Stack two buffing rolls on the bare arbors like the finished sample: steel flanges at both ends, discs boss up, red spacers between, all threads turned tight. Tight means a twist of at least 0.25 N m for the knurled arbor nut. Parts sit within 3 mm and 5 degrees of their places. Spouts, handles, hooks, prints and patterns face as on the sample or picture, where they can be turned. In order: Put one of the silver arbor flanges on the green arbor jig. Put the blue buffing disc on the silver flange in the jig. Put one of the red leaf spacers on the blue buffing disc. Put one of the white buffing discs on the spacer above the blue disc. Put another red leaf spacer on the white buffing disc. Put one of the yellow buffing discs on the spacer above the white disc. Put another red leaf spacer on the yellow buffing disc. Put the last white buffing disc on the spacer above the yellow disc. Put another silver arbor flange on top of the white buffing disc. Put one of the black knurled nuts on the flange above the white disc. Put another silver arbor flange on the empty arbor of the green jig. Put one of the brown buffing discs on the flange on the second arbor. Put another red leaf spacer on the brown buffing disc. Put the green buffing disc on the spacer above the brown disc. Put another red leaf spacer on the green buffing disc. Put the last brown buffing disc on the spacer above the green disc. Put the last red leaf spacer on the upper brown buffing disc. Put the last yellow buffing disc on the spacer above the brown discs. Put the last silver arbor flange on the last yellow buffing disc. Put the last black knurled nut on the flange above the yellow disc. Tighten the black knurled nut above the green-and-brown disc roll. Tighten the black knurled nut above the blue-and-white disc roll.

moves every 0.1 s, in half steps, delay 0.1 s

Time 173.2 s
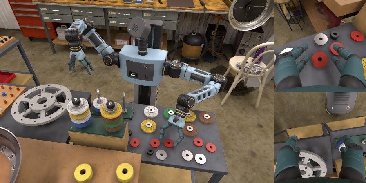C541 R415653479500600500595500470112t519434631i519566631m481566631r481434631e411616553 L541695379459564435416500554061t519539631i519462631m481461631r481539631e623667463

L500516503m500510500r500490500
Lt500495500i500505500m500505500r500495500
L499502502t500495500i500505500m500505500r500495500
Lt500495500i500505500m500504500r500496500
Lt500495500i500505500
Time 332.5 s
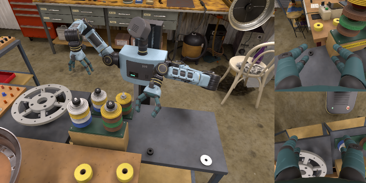C541 R415653479500600500595500470112t519434631i519566631m481566631r481434631e411616553 L513656393469554422407499537064t519540631i519460631m481460631r481540631e602649445

L578532463492452501500
L577534464493452500500e508508503
L577532464491452499500e504506501
L578532463491452499500
L577532462491452499500
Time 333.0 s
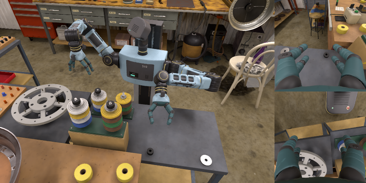C541 R415653479500600500595500470112t519434631i519566631m481566631r481434631e411616553 L532664384500549413400500500064t519540631i519460631m481460631r481540631e605652446

L577534462491452499500
L576534463492452497500
L576534463492452497500
L576534463492452497500
L577534462494452495500
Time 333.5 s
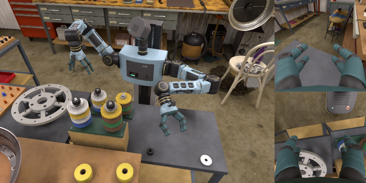C541 R415653479500600500595500470112t519434631i519566631m481566631r481434631e411616553 L547670376528544415405500468064t519540631i519460631m481460631r481540631e605654444

L577534462494452495500e478498486
L575534461492452494500e475488487
L575532461492452494500e471480486
L575532461495452494500e464478484
L575532461495454494500e458476482
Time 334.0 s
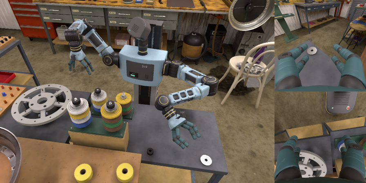C541 R415653479500600500595500470112t519434631i519566631m481566631r481434631e411616553 L564677368558538428422500437064t519540631i519460631m481460631r481540631e601654442

L572532461495454494500e455486480
L568532463495458494500e454496479
L559530469496462495500e456510478
L548530475498470496500
L532528483500480497500
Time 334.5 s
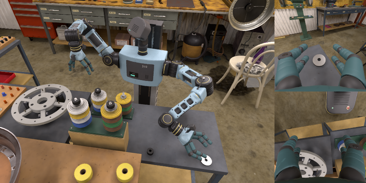C541 R415653479500600500595500470112t519434631i519566631m481566631r481434631e411616553 L580684360580532449447500415064t519540631i519460631m481460631r481540631e592652438

L519524491500488497500
L510516497
hold
hold
hold
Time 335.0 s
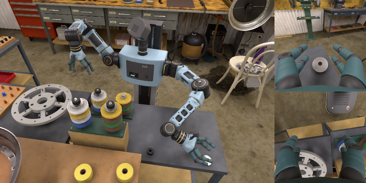C541 R415653479500600500595500470112t519434631i519566631m481566631r481434631e411616553 L585689358585530458455500410064t519540631i519460631m481460631r481540631e588655436

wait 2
L502508501
L502520501
L504534501
L503542500
L502538501
L500526503t500494500i500506500m500506500r500494500
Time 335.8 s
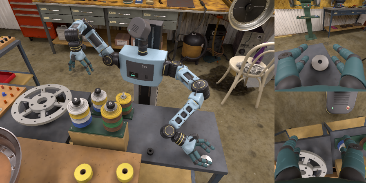C541 R415653479500600500595500470112t519434631i519566631m481566631r481434631e411616553 L585695357585530457455500411064t519540631i519460631m481460631r481540631e588658435

L500514503t500497500i500505500m500505500r500495500
L500508503t500485498i500522496m500522496r500478496
L502504501t500495500i500505500m500505500r500495500
Lt500495500i500504500m500505500r500495500
Lt500494499i500510498m500514497r500485497
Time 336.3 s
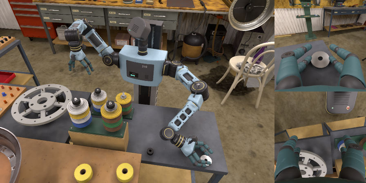C541 R415653479500600500595500470112t519434631i519566631m481566631r481434631e411616553 L585698358585530457455500411041t519530630i519473630m481469631r481532631e587659435

Lt500482495i500527491m500530491r500470491
Lt500480493i500532487m500535487r500464487
Lt500506501i500490502m500501500r500498500
Lt500514504r500498500
Lm500501501r500497500
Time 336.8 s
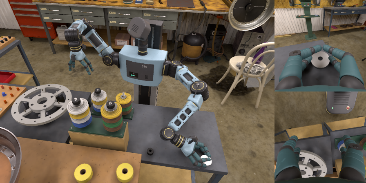C541 R415653479500600500595500470112t519434631i519566631m481566631r481434631e411616553 L585698358585530457455500411003t519514626i519495623m481470631r481531631e587659435

hold
L502502501i500495501m500504500r500496500
L502498501502504501500m500504500r500495500
L502490504502510501500m500505500
L500478507499518502500
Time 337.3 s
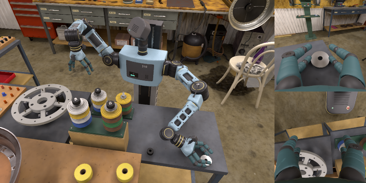C541 R415653479500600500595500470112t519434631i519566631m481566631r481434631e411616553 L585697358585531457454500411043t519529631i519471631m481468632r481531631e588658435

L495466511499526502500m500506499r500494499
L482452522500532500500m500507499
L467444535500538500500r500493499
L444440554500542500500m500507499
L424438568500542500500m500508499
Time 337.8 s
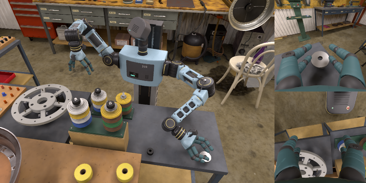C541 R415653479500600500595500470112t519434631i519566631m481566631r481434631e411616553 L582691360575531442439500421043t519529631i519471631m481468632r481531631e597654440

L412438577500542500500r500492499
L408438579500540500500
L408438579500540500500m500509498r500491499
L407438578500540500500e505470514
L407438578498540499500e499466512
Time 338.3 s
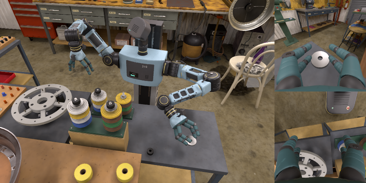C541 R415653479500600500595500470112t519434631i519566631m481566631r481434631e411616553 L562676377551531420415500447043t519529631i519471631m481469632r481531632e605648447

L408438579500540500500m500510498r500490498
L408438579500540500500
L408438579500540500500m500510498r500489498
L407438578500542500500
L407438578501542498500r500488497
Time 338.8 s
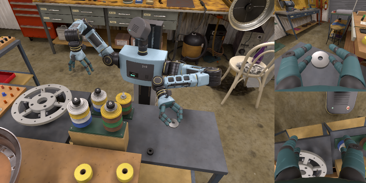C541 R415653479500600500595500470112t519434631i519566631m481566631r481434631e411616553 L541663393525531408403500474043t519529631i519471631m481469631r481531632e603641448

L407438578501542498500m500511497
L407440578500542500500e474458506
L410444573500544500500r500488497e480462508
L415450570500546500500m500512497e486470509
L423458563500548500500m500512498r500487498e497484508
